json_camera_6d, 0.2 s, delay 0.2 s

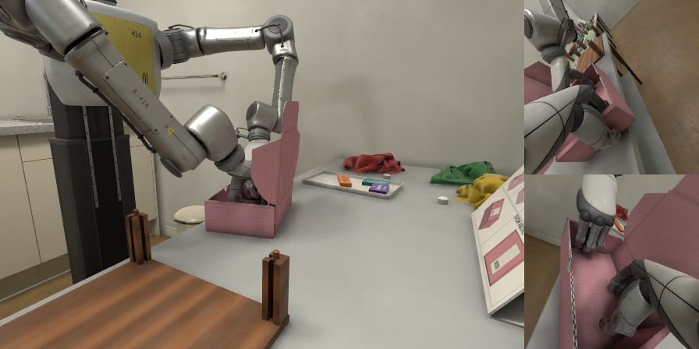R -22 95 691, 0 97 24, 81 -14 56, 52, tips 13 16 134, 25 85 135, 7 85 135, -12 85 131. L -23 52 841, 14 97 22, 30 -25 92, 5, tips 17 -38 134, 24 -59 135, 7 -60 134, -11 -59 130. Base. Camera 1037, 1 -97 -24
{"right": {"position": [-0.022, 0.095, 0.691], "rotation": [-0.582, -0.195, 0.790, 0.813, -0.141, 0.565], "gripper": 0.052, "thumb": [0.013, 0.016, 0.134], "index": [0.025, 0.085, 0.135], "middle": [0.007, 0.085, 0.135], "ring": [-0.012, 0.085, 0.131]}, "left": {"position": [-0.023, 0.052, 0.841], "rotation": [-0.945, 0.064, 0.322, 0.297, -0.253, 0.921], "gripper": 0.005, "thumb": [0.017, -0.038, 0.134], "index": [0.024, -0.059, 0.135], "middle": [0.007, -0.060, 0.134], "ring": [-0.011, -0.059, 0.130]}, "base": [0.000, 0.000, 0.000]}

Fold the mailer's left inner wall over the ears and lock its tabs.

{"right": {"position": [-0.025, 0.104, 0.692], "rotation": [-0.590, -0.196, 0.783, 0.807, -0.121, 0.578], "gripper": 0.050, "thumb": [0.013, 0.017, 0.135], "index": [0.026, 0.083, 0.136], "middle": [0.006, 0.085, 0.135], "ring": [-0.012, 0.085, 0.131]}, "left": {"position": [-0.023, 0.057, 0.842], "rotation": [-0.944, 0.060, 0.324, 0.299, -0.254, 0.920], "gripper": 0.000, "thumb": [0.018, -0.047, 0.132], "index": [0.024, -0.055, 0.133], "middle": [0.007, -0.059, 0.134], "ring": [-0.012, -0.060, 0.130]}, "base": [0.000, 0.000, 0.000]}
